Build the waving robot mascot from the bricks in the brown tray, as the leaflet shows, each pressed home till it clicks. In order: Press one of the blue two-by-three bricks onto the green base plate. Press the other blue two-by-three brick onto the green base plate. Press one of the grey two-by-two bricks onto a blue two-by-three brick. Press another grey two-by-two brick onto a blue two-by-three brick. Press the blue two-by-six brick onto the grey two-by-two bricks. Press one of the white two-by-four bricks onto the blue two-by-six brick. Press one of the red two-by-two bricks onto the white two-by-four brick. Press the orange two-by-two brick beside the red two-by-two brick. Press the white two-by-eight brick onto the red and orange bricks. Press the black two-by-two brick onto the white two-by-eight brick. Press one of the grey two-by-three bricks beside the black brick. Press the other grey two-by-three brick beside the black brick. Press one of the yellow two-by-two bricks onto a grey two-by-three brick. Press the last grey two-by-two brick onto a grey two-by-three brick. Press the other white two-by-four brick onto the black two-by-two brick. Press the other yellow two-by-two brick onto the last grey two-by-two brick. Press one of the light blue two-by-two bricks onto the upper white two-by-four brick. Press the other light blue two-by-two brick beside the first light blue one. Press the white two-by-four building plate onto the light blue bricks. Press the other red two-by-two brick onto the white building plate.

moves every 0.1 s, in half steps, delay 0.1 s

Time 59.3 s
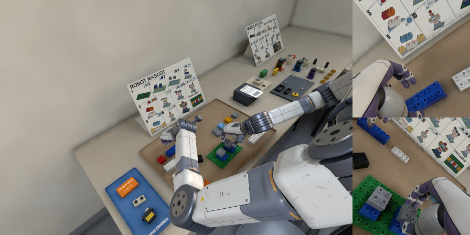C543 R550684396499600500432499573025t515527624i524567626m506567625r490542556l478542551e646629406 L483684398500600500569500427048t514485624i524422626m506421625r490459566l478461559e502623297

hold
hold
R500508500t502523493i499488497m500491497 L499530502t501494500i500506500m500505500
R500500500t501508498i500496499m500497499 L501554503t501488500i500512500m500511500
R500500500t500499500i500501500m500501500 L501550503i500513500m500511500
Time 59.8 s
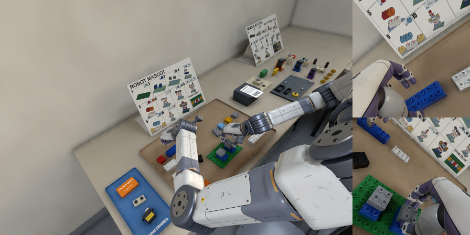C543 R550685396499600500432499573026t515526624i523566626m505567625r490543556l478542551e646629405 L483685398500600500569500427047t515484624i524423626m506422625r490459566l478461559e502624298

R500500500t500497500i500503500m500503500 L499524502t500490500i500512500m501511500
Rt500495500i500505500m500505500 Lt499500500i499502499m501503500
R499496502t500489500i500512500m500513500r500498503l501498502 L501502498t501486496i498507497m500504498r500500499l500500499
R503476510t500491500m500510500r500499503l501498505 Lt503469489i497514495m499511495r500500497l501500497
R509452522t500495500i500506499m501505500r500498507l500499504 Lt505459482i497521493m499517492
